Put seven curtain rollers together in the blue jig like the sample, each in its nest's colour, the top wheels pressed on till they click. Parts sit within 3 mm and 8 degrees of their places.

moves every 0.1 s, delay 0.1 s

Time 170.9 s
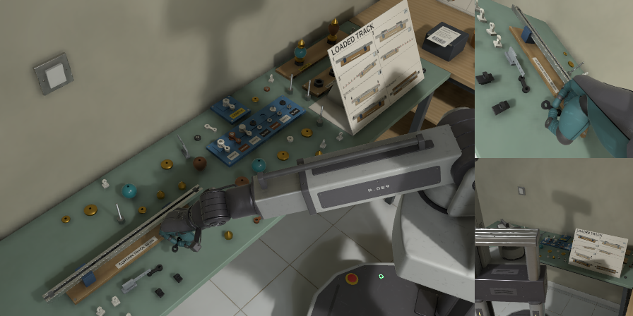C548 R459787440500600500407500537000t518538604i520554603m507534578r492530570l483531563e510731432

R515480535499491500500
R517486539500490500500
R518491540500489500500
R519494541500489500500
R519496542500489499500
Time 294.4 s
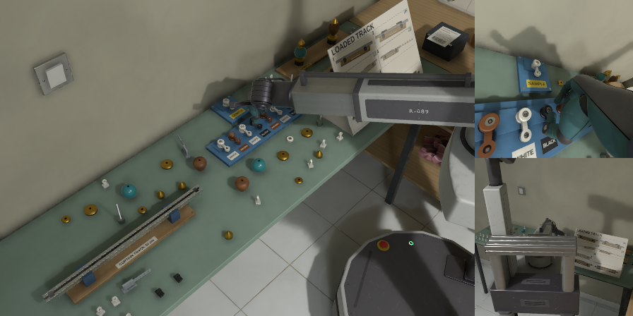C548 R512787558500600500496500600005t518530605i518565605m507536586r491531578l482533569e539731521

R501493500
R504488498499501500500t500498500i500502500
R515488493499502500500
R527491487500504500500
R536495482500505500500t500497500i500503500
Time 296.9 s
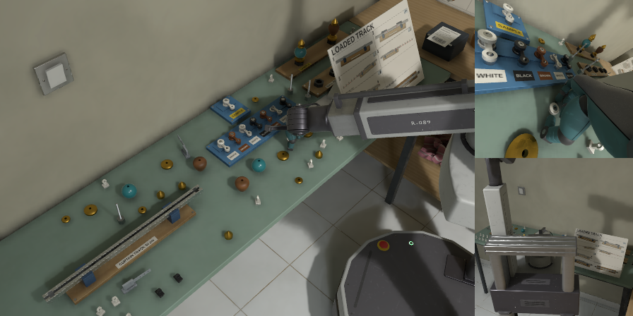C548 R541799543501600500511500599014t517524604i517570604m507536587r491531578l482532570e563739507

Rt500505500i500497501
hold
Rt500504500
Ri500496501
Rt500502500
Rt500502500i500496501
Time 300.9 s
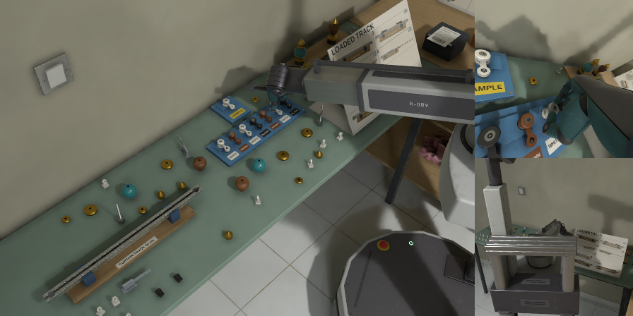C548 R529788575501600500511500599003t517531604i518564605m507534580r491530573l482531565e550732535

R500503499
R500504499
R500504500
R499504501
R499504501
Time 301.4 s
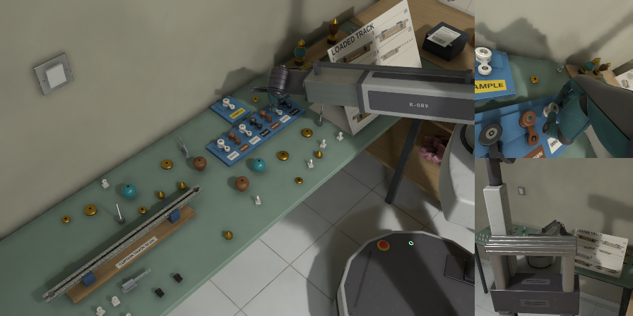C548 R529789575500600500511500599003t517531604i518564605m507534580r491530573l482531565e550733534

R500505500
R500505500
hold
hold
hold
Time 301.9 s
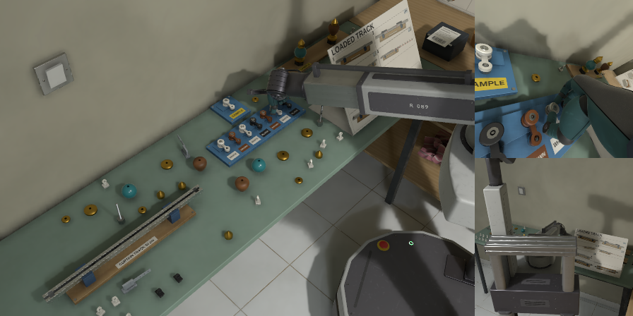C548 R529792575500600500511500599003t517531604i518564604m507534580r491530573l482531565e550735535

Rt500501500i500499500r500500499
Rt500499500i500501500r500500501l501500500
Rr499500500l499500500
Rt500499500i500501500r500500499l499500500
Rt500498500i500501500r500500499l501500500
Rt500496500i499504500l501500500
Rt500496500
Rm500501502r500501502l500501502
Rm500501503r500501503l500501504
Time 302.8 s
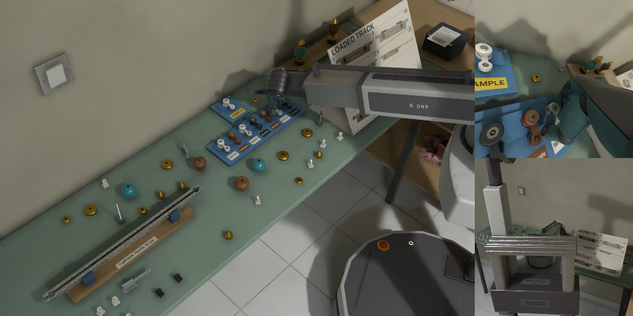C548 R529792575500600500511500599010t517526604i517569605m507534580r491530573l482531565e550735535

Rr500501503
R500495501m500501503r500501503l501501504
R500491501i500500501m499501503
R501493500m499501503
R501497499
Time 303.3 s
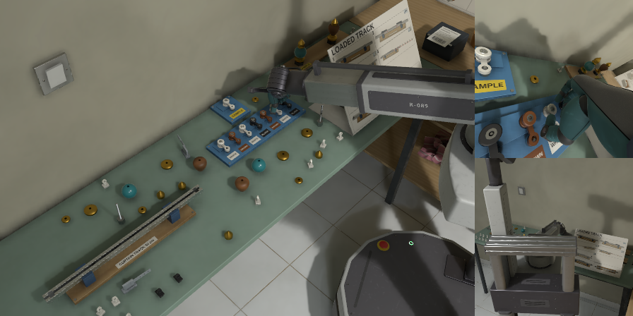C548 R529789575500600500511500599012t517526604i517570605m506535585r491532578l482532570e550733535

hold
Rt500502500i500498500
Rt500505500i501494499
Rt500509500i501491499
Rt500510500i501495499
Ri500495499
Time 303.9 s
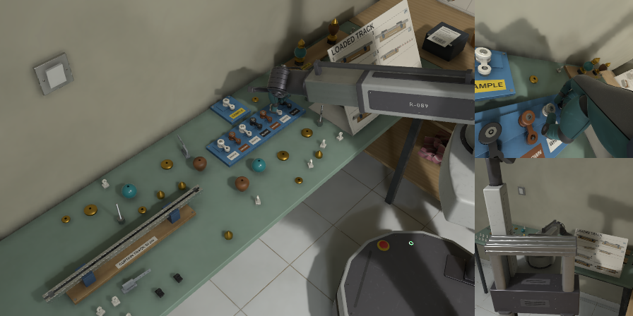C548 R529789575500600500511500599005t517530604i518565605m506536586r491532578l482532570e551732534

Rt500503499i500497498
Rt501506494i502486492m500499498r500499497l500500498
Rt500495500i500498500m500501501r500499500l500500501
Rt500498501m500501501
Rt500500501i500501501
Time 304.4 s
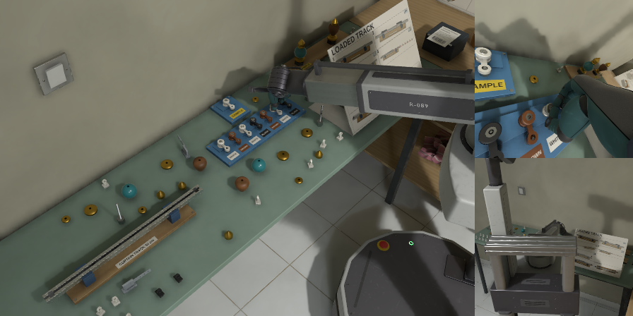C548 R529789575500600500511500599000t518539601i520554601m506535585r491531577l482532569e551732534

Rt500502500i500501501
R500503501t500501501r500500499
R500507501
R499509501
R499512500
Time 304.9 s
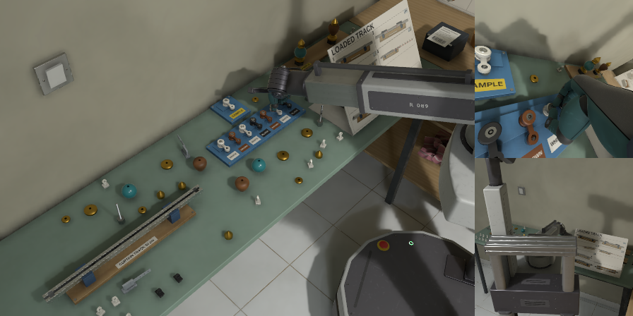C548 R529790575500600500511500599000t518538603i519557603m506537587r491531578l482532570e551733534

R500514500i499502501
R500515500t500500502i499502503
R500514501i499503504
Rt500500502i499501503
R500512501t501503500i500498501m500499497r500500497l501500498
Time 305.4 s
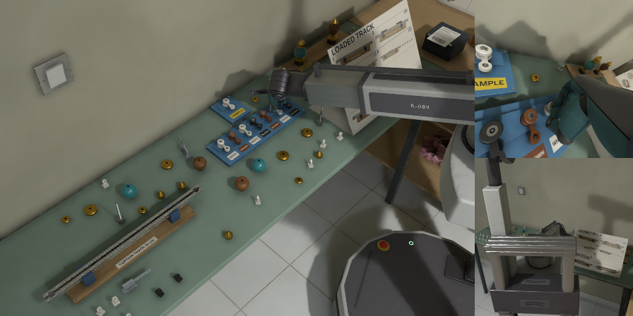C548 R529791574499600501510499599000t517539601i520557600m506537587r491531578l482532570e550735534

R500509501t502507498i501494499m500498496r500499496l502499496
R500503501t502507499i501495499m500498496r500499496
R499496500t501505501i500497501m500499497r500499497l501500497
R499490500t501500502i500501502m500500499r500500499l501500500
R500487500t500492502i499507503m500501503r500501502l500501502
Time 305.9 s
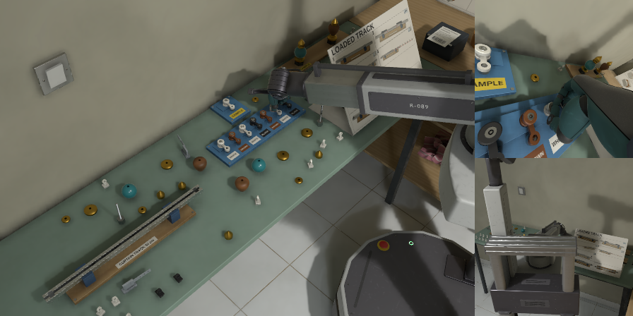C548 R529791575500600500511500599000t518543601i520554601m506535582r492530575l483531566e551734534

R500491500t499488503i498511504m500501504r500501503l500500504
Rt500488503i498510503m500501503l500501502
Rm500501502l500501502
R500501501t500497500l500501502
hold
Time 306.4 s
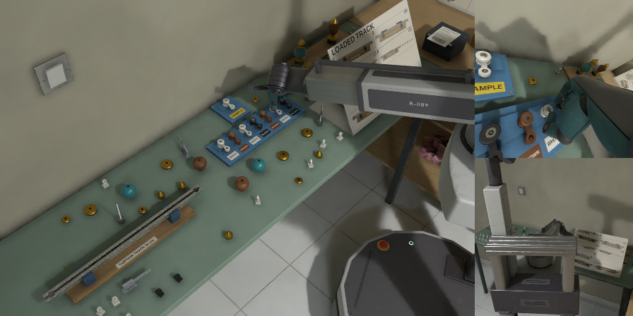C548 R529787575500600500511500599005t518530604i518565605m506536586r492531578l483532568e551731534

hold
R500494501
R500486501
R500478500
R500471500t500498500i499502500
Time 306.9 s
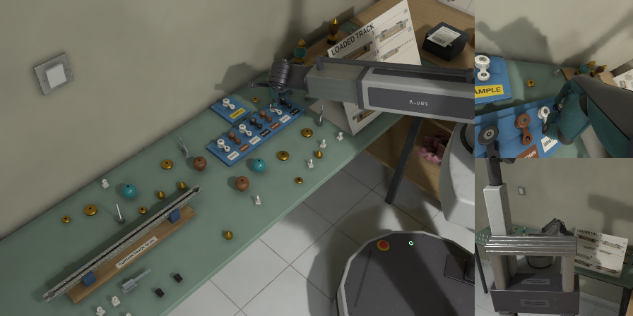C548 R529783575500600500511500599006t517530604i518566605m506536586r492531578l482532570e551728534

R501464499
R504459497
R509460493t500496500i500504500
R514465490t499493501i499507500
R518475487t499491502i499510500
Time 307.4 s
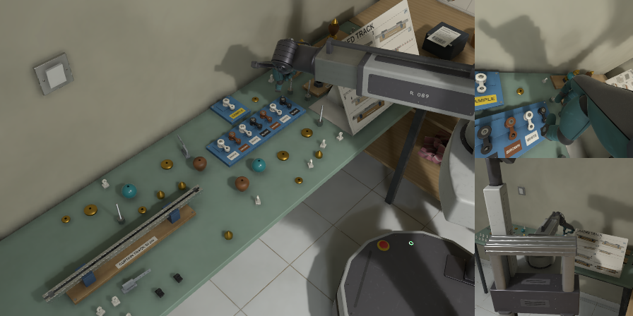C548 R533762572500600500510500599012t517526604i517569605m506536586r492531578l482532570e554712532

R519488486t498489504i498511503
R517496488t498489508i498511508
R512499491t499488512i499511512
R506500496t500490513i500510513
Rt502490509i500507508
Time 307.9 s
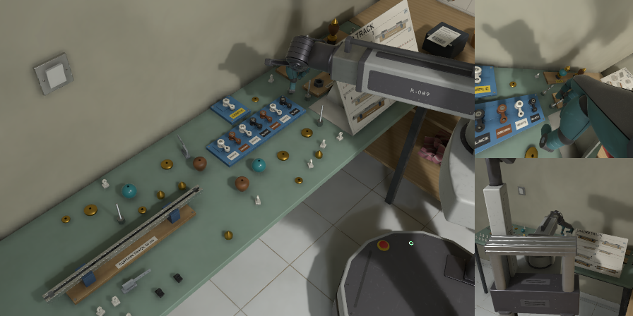C548 R541757566500600500510500599038t515509615i515587616m506536586r492531578l482532570e563705525

Rt502490504i500509501
R499501500t502489501i500510498
Rt501488500i500510497
Rt499492500i501506498
Rt497496500
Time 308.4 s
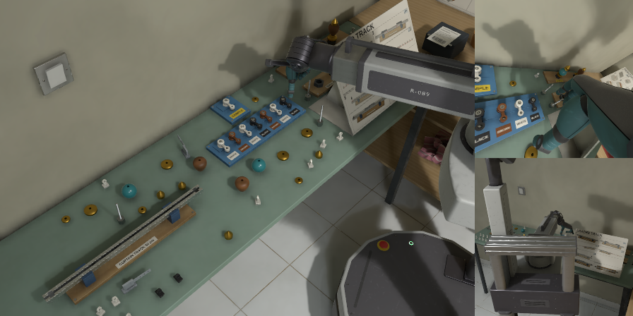C548 R541757566500600500511500599062t518492622i515602619m506536586r492531578l482532570e563705525

R500500501
hold
hold
hold
hold
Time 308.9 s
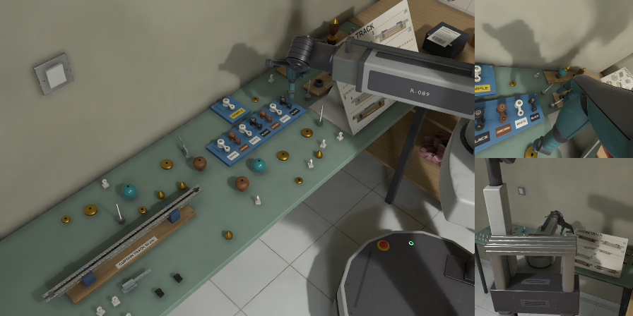C548 R541757566500600500511500599065t515490622i516603618m506536586r492531578l482532570e563705525

hold
hold
hold
hold
hold
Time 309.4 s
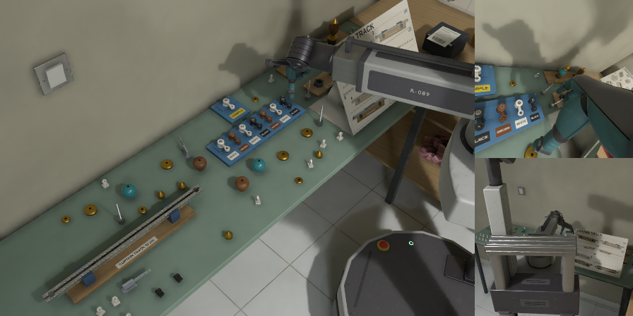C548 R541757566500600500511500599065t515490622i516603618m506536586r492531578l482532570e563705525

done
